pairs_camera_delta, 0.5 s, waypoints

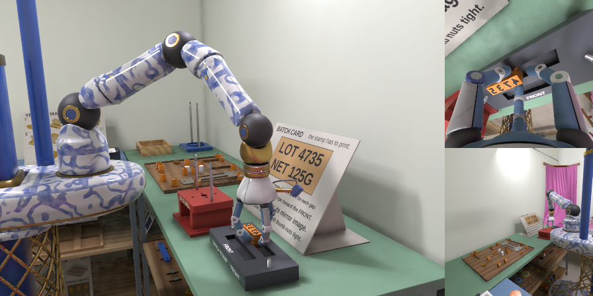R 83 206 887, 4 98 22, -66 19 -73, 32, tips 0 -24 146, 20 11 146, -21 12 147. Base. Camera 422, -3 -98 -18

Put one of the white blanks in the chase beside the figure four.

position x=+8 y=-65 z=+34 rotation rx=-0.4 ry=-7.9 rz=-1.2 grip=+3 thumb thumb_x=+0 thumb_y=+0 thumb_z=+0 index index_x=+2 index_y=+1 index_z=+0 middle middle_x=-1 middle_y=+0 middle_z=+0 | base forward=+0 left=+0 turn_left=+0.0
